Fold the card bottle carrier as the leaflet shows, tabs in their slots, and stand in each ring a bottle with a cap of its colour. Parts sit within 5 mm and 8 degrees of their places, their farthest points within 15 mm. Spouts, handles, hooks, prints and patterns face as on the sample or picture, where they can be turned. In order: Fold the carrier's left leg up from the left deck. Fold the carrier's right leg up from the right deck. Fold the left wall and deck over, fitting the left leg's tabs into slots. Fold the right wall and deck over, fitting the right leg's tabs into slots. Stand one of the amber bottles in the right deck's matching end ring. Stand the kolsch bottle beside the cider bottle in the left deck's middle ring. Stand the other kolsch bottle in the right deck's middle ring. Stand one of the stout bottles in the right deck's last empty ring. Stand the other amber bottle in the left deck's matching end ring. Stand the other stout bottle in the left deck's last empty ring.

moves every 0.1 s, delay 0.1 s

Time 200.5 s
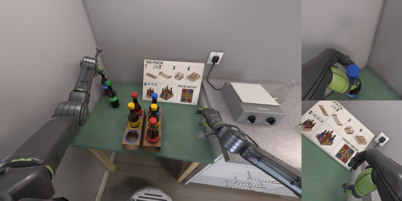C545 R568626341500588547500453588044t515517624i524576625m506576625r490540566l478539560e622596242 L415609428527582551589500453019t515472624i524440625m506436625r490459560l479460555e429583316 E506545

Lt502483495i499508497l500499498
Lr500499498l500499498
Lm499509497r500499498l500499498
Lt502482494
L499497499m499509496r499499499
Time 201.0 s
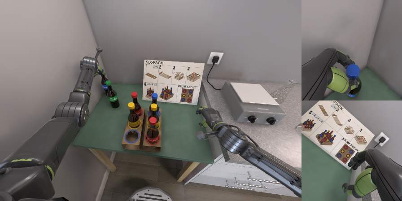C545 R568626341500588547500453588044t515517624i524576625m506576625r490540566l478539560e622596242 L416609428527582551589500453018t515471624i524440625m507436625r490458557l478459552e429584316 E506545

L499493499t502481494i498509497
L500487498m500510496
L500477498t503480494
L500468498
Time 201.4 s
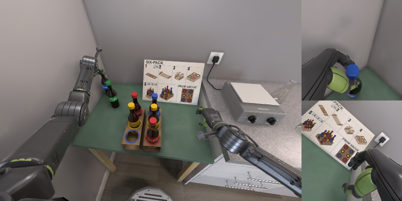C545 R568626341500588547500453588044t515517624i524576625m506576625r490540566l478539560e622596241 L416607428527582550589500453018t515471624i523440625m506436625r490458556l478458551e429583315 E506545

L500461498
L500462498
L500467498
L500476498
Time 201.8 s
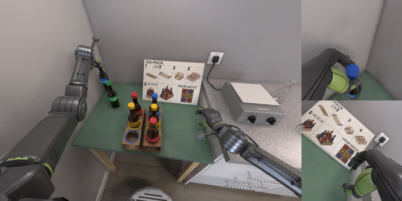C545 R568626341500588547500453588044t515517624i524576625m506576625r490540566l478539560e622596242 L415593428527582551589500454018t515471624i523440625m507436625r490458556l478458551e429577317 E506545

L500484498
L501490498
hold
hold
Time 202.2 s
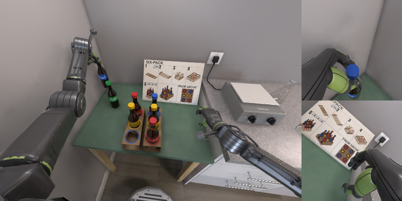C545 R568626341500588547500453588044t515517624i524576625m506576625r490540566l478539560e622596242 L415587428527582551589500454018t515471624i523440625m507436625r490458556l478458551e429573318 E506545

hold
B497500500
B488500500
B477500500
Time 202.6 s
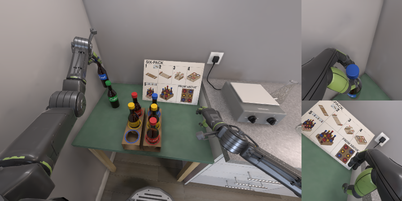C545 R568626341500588547500453588044t515517624i524576625m506576625r490540566l478539560e622596239 L415587428527582550589500454018t515471624i523440625m507436625r490458556l478458551e429573316 E506545

B465500500
B454500500
B446500500
B441500501
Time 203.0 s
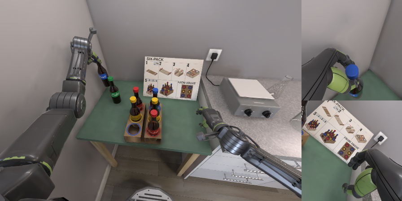C545 R567626340500588547500453588044t515517624i524576625m506576625r490540566l478539560e622596239 L415587427527582551589500454018t515471624i523440625m507436625r490458556l478458551e429574316 E506545

B438500501
B437500500
B439500500
B443500500
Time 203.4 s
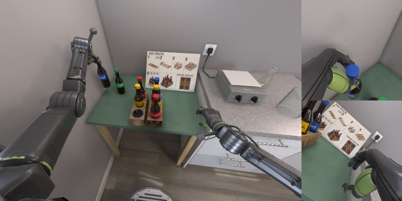C545 R568626341500588547500453588044t515517624i524576625m506576625r490540566l478539560e622596242 L415587428527582551589500454018t515471624i523440625m507436625r490458556l478458551e429574319 E506545

B449500500
B458500500
B468500500
B480500500
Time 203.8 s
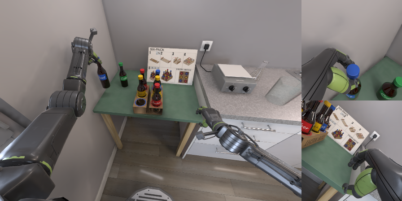C545 R568626342500588547500453588044t515517624i524576625m506576625r490540566l478539560e622596243 L416586429527582551589500454018t515471624i523439625m507436625r490458556l478458551e430573320 E506545

B492500500
hold
hold
hold
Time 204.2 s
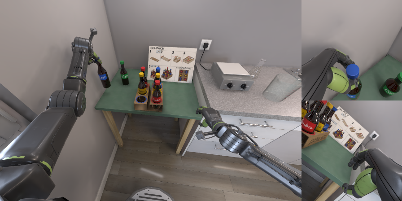C545 R568626342500588547500453588044t515517624i524576625m506576625r490540566l478539560e622596243 L416587428527582551589500454018t515471624i523439625m507436625r490458556l478458551e430573320 E506545

hold
hold
hold
hold
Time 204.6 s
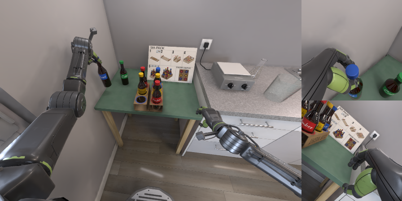C545 R568626341500588547500453588044t515517624i524576625m506576625r490540566l478539560e622596241 L415586428527582551589500454018t515471624i523439625m507436625r490458556l478458551e429574319 E506545

L500498499
hold
hold
L503496495
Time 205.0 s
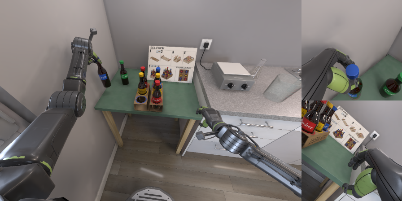C545 R568626341500588547500453588044t515517624i524576625m506576625r490540566l478539560e622596241 L415587428527582551589500454018t515471624i523439625m507436625r490458556l478458551e429573318 E506545

L507495493
L514496491500499500500
L521497488
L530497485500498500500
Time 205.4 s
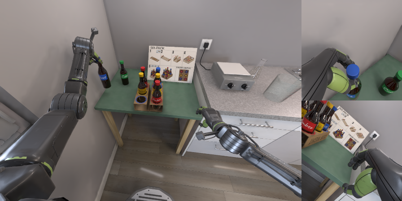C545 R568626341500588547500453588044t515517624i524576625m506576625r490540566l478539560e622596242 L419586426526582551589500454018t515471624i523439625m507436625r490458556l478458551e430576318 E506545

L536497482500497500500
L541497479500497500500
L543497477500496500500e515515496
L545496477500496500500e507509497
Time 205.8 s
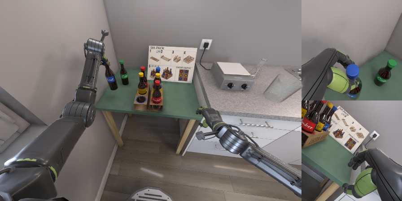C545 R568626341500588547500453588044t515517624i524576625m506576625r490540566l478539560e622596241 L434586419524582552591500458018t515471624i523439625m507436625r490458556l478458551e436586316 E506545

L545497478500497500500e505505498
L544498478499497500500e514504499
L545498477499497500500e522504499
L545498477500497500500
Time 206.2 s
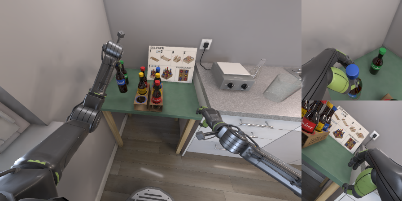C545 R568626341500588547500453588044t515517624i524576625m506576625r490540566l478539560e622596242 L453586409521582554593500463018t515471624i523439625m507436625r490458556l478458551e441590315 E506545

L544497478500496500500
L542497479499496500500t504481494m499511495
L539497480500497500500
L531498483500498499500
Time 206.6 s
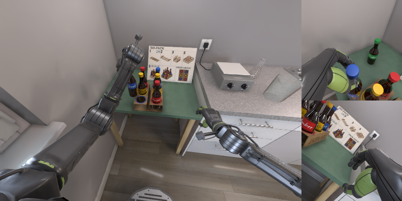C545 R567626341500588547500453588044t515517624i524576625m506576625r490540566l478539560e622596242 L473586400518582554595501468018t515471624i523439625m506436625r490458556l478458551e452592314 E506545

L524498486e511496501
L515497491500499500500e503493503
L508497494500499500500e501494503
L503497496
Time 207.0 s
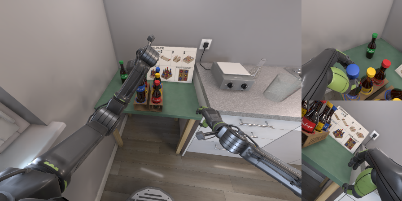C545 R567626341500588547500453588044t515517624i524576625m506576625r490540566l478539560e621596242 L485586394516582555596500471018t517471624i523439625m506437625r490458556l478458551e458590314 E506545

L500498498
Lt501480494m500509497
hold
hold
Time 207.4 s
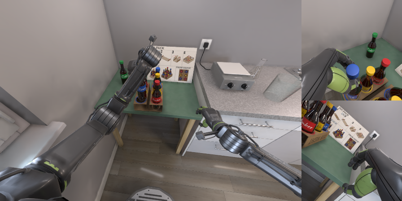C545 R567626341500588547500453588044t515517624i524576625m506576625r490540566l478539560e622596242 L486586393516582555596500471018t516471624i523440625m506437625r490458556l478458551e458590314 E506545

hold
hold
L497497499
hold
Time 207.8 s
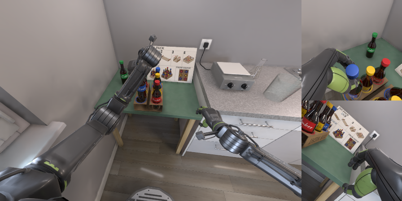C545 R567626341500588547500453588044t515517624i524576625m506576625r490540566l478539560e622596242 L486586393517582555596500471018t515471624i523439625m506436626r490458556l478458551e458590314 E506545

hold
hold
L498499498
L497500497
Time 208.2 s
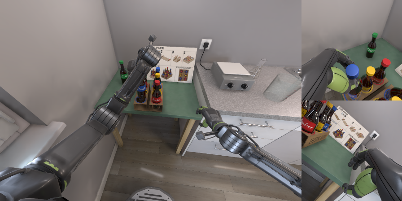C545 R567626341500588547500453588044t515517624i524576625m506576625r490540566l478539560e622596242 L485586394517582555596500471018t515471624i523439625m506436626r490458556l478458551e458590314 E506545

L496501497
L496501497
L496501497
L496500497
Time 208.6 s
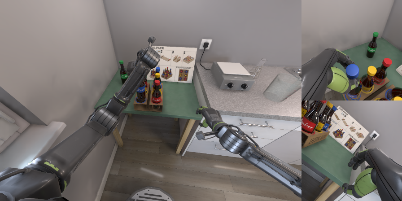C545 R567626341500588547500453588044t515517624i524576625m506576625r490540566l478539560e622596242 L484588393517582555596500471018t515471624i523439625m506436626r490458556l478458551e457592313 E506545

L497500497t501481494m500510495
L497500497
hold
L498498498
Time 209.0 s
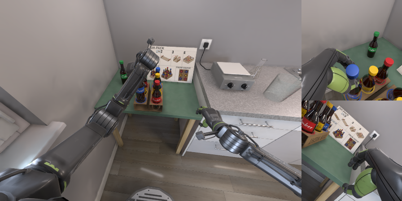C545 R567626341500588547500453588044t515517624i524576625m506576625r490540566l478539560e622596242 L483589392517582555596500471018t515471624i523440625m506436625r490458556l478458551e456593312 E506545

hold
hold
L500498498
hold
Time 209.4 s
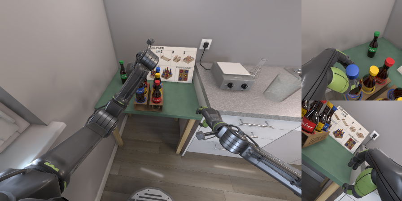C545 R567626341500588547500453588044t515517624i524576625m506576625r490540566l478539560e622596242 L483589392517582555596500471018t515471624i523440625m506436625r490458556l478458551e456593312 E506545

L500498498
L500498498
L500499498
L500499499
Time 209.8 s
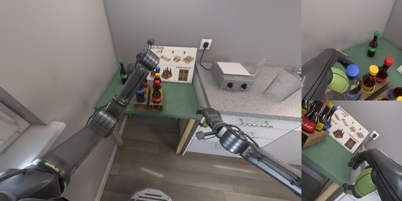C545 R567626341500588547500453588044t515517624i524576625m506576625r490540566l478539560e622596242 L484589392517582555596500471018t515471624i523440625m506436625r490458556l478458551e456593312 E506545

L500498499
L500498498
L499501498
L499504498
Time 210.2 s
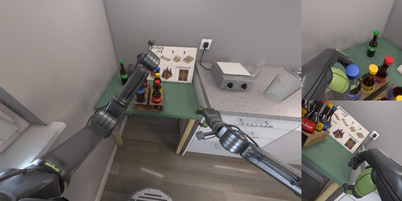C545 R567626341500588547500453588044t515517624i524576625m506576625r490540566l478539560e622596242 L484590392517582555596500471018t515471624i523440625m506436625r490458556l478458551e456594312 E506545

L498505498
L498505498
Lt503481494i499509497
L499499499
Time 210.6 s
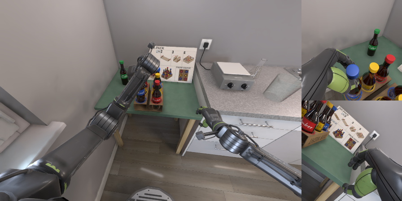C545 R567626341500588547500453588044t515517624i524576625m506576625r490540566l478539560e622596242 L484593392517582555596500471018t515471624i523440625m506436625r490458556l478458551e456595311 E506545

hold
L499497498
L499498498
L498504498
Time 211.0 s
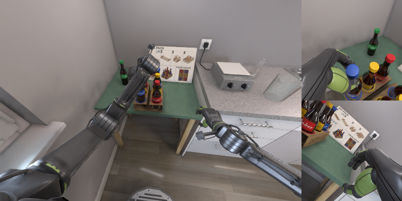C545 R567626341500588547500453588044t515517624i524576625m506576625r490540566l478539560e622596242 L484594392517582555596500471018t515471624i524440625m507436625r490458556l478458551e456595311 E506545

L498512497
L499518497
L499520497
L499517498e496507495
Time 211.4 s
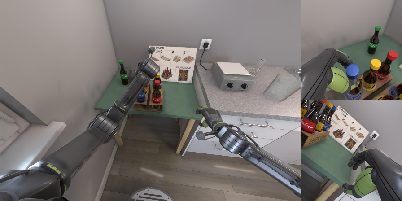C545 R567626341500588547500453588044t515517624i524576625m506576625r490540566l478539560e622596242 L484599392517582555596500471018t515471624i524440625m507436625r490458556l478458551e456599309 E506545

L499513498
L498509498
L498505498
L499500498
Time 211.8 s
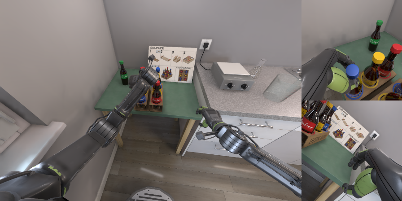C545 R567626341500588547500453588044t515517624i524576625m506576625r490540566l478539560e622596242 L484607392517582555596500471018t515471624i524440625m507436625r490458556l478458551e454602307 E506545

L499498498
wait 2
L499499499t501490497i499504498m499505498
Lt499500500i500501500m500501500
Lt500502500i500498500m500498500
Lt500504500i500496500m500496500
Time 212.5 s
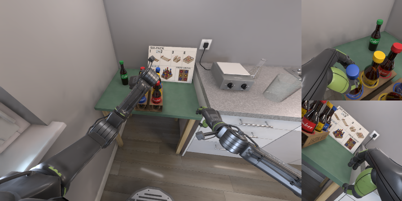C545 R567626341500588547500453588044t515517624i524576625m506576625r490540566l478539560e622596242 L484608392517582555596500471021t515473625i524439625m506435625r490458556l478458551e454603307 E506545

Lt500509500i501487500m500489500r500501502l500501501
Lt500509500i500486500m500490500r501503503l500500503
Lt500506500i499488500m500494500r500502506l500501504
L498499499t500502500i499496500r500501504l501503504
